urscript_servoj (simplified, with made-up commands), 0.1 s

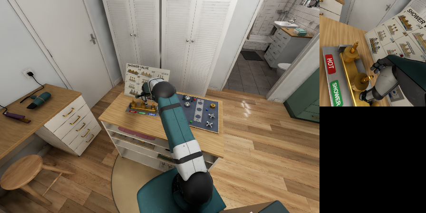R joints 2 58 70 22 0, 743 -11 59, -10 0 -99, 99 -4 -10, 69, tips 15 3 124, 24 87 125, 6 87 125. Torso joints 659. Base. Head -21 46. Camera -10 143 774, 66 -25 -71, -37 -93 -1
servoj([0.0378, 1.0036, 1.2290, 0.3825, -0.0027])
rq_move(72)
set_thumb([0.015, 0.003, 0.124])
set_index([0.024, 0.087, 0.125])
set_middle([0.006, 0.087, 0.125])
set_torso([0.659])
set_base([0.000, 0.000, 0.0000])
set_head([-0.3741, 0.8053])

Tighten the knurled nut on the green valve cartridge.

servoj([0.0181, 0.9776, 1.2781, 0.3652, 0.0009])
rq_move(78)
set_thumb([0.015, 0.005, 0.124])
set_base([0.000, 0.000, -0.0001])
